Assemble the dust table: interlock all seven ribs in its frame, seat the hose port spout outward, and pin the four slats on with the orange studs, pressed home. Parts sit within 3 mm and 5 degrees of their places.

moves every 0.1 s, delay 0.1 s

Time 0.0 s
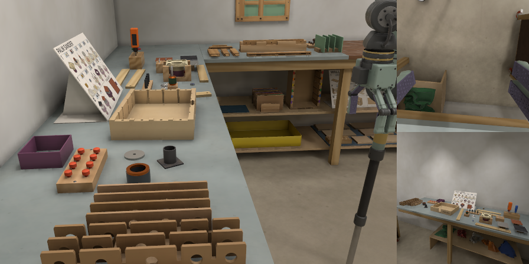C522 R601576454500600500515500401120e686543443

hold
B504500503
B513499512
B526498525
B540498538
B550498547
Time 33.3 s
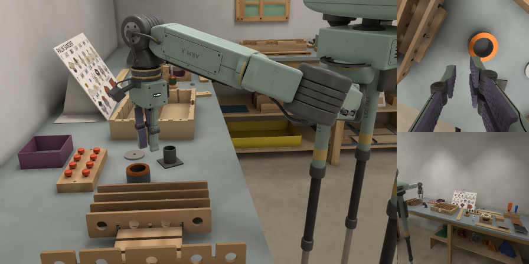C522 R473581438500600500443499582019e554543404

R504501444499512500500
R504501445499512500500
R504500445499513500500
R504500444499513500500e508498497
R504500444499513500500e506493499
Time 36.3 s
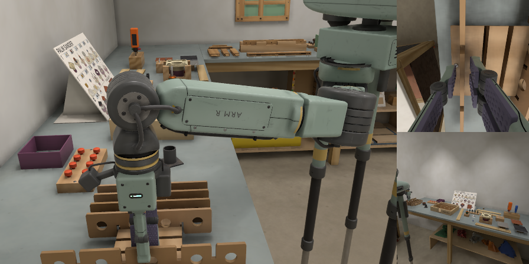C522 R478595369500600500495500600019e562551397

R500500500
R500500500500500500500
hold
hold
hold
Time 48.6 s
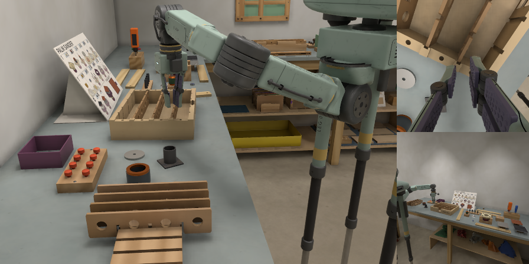C522 R480580514499600502588500548019e522535437

R501500446499481499500
R501500446499482500500
R502501445500481500500
R502501445500481499500
R501500445499481499500
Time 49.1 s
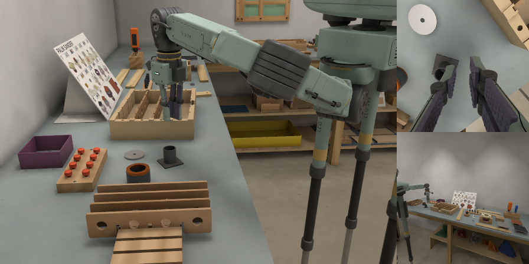C522 R481580485499600501566500575019e538536418

R501500446499482499500
R501500446499482500500
R501501446499481500500
R501501446500481500500
R501500445500481499500
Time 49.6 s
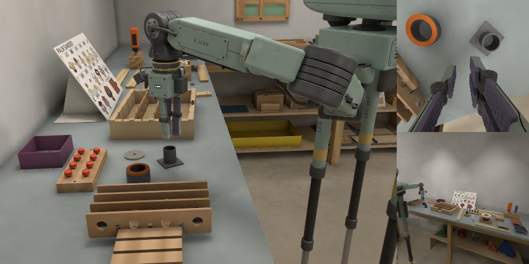C522 R482581455499600500536500593019e554536406

R501501446499482499500
R501502446499482500500
R502503448499483500500
R502504456499485500500
R501506468499489500500
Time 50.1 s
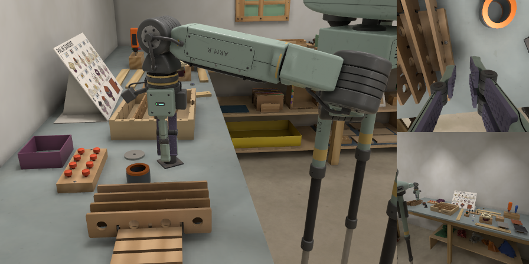C522 R483581427500600500504500600019e566537400

R500508481500493500500
R500507491
R500506498
R500504501
R499503500
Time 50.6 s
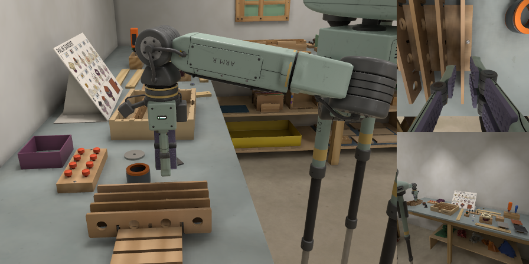C522 R483585420500600501495500600019e569539398

hold
R500500500
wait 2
R500507500
R500514500
R500518500
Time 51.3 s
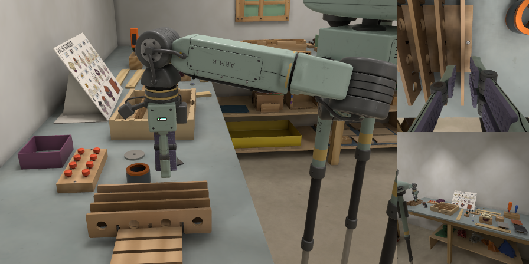C522 R483586420500600500495500600019e569540398

R500517500
R500514501
R500509500
R500505500
R500503500
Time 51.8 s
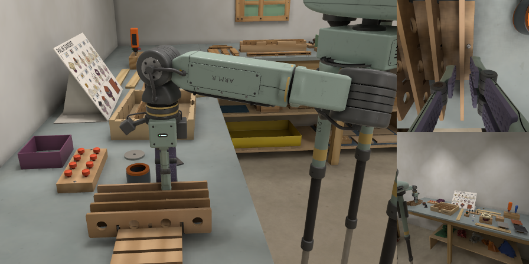C522 R483594420500600500495500600019e569543397

hold
hold
R500500500500500500481
hold
hold
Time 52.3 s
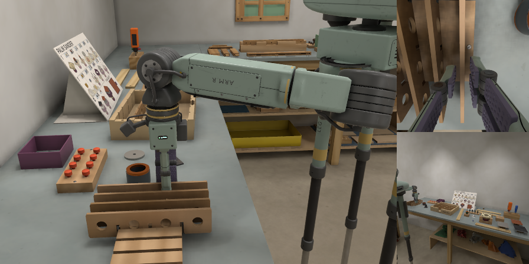C522 R483595420500600500495500600017e569544397

hold
hold
hold
hold
hold
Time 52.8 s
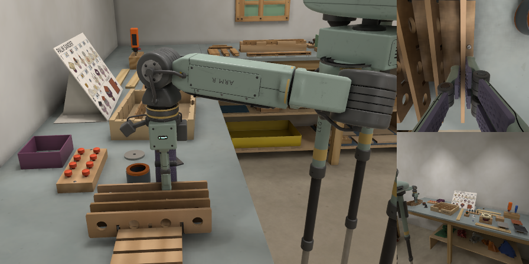C522 R483595420500600500495500600006e569544397

hold
hold
R500489500
R500477500
R500461500
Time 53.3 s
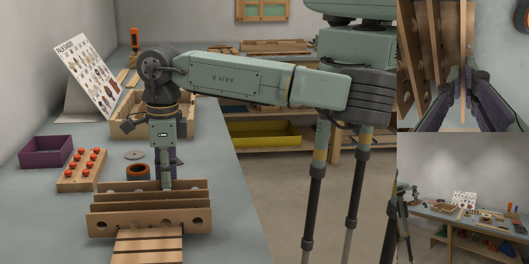C522 R482592420500600500495500600005e569543397

R500452504
R499457520e490481511
R497471538
R496484550
R496493553
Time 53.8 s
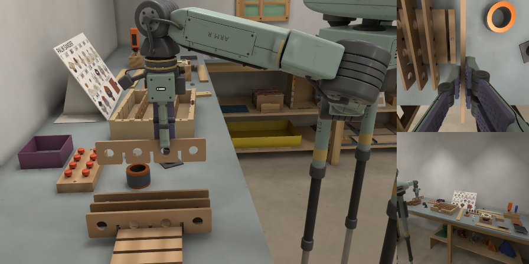C522 R482572431500600500495500600005e566533402

R497498555500501500500
R497499554
R497500556501501500500e472501514
R496500555501501500500e468508514
R496500554e469504518
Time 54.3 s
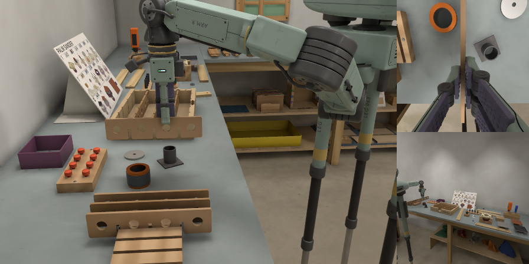C522 R480571460500600500497500600005e554529410

R497500555
R497500555500501500500
R497500554e469501527
R496500555e466509528
R496500556501501500500e468505532
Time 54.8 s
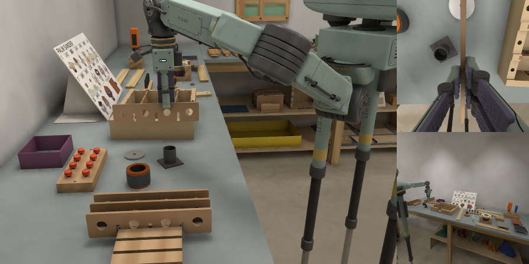C522 R478571489501600499498501600005e538529422

R497500555e473498535
R497499554
R497500555
R496500555500501501500
R496500555
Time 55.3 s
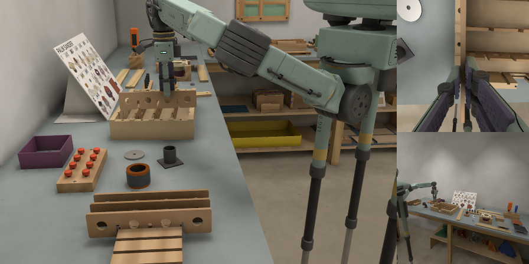C522 R476572519501600499499501600005e523529442

R497500555501501501500
R497500556
R496500555
R496500555
R496500555500501501500
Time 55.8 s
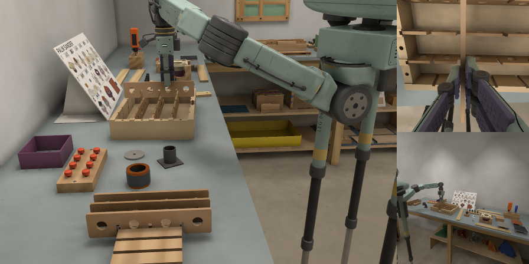C522 R474571548501600500500500600005e515529467

R497500555
R497501555
R496504550501501501500
R496506543
R497509532
